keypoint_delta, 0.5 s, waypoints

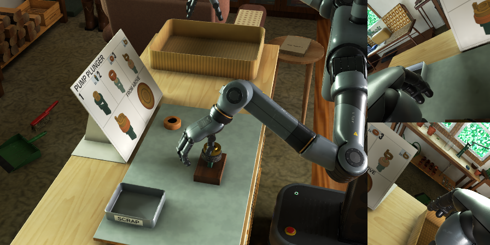R 70 676 1605, 0 100 0, -95 0 30, 96, tips 17 -13 122, 29 106 123, 6 107 125, -18 107 121. L 31 850 1023, 1 100 1, 96 -1 27, 53, tips 18 -16 124, 27 -85 125, 6 -85 124, -16 -85 121. Base. Camera 966, -1 59 81, 100 1 0

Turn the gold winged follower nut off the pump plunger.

R501500502501500500501500500 L515499551512500498489500501t498510500i500499500m500500500r500500500 B500500501
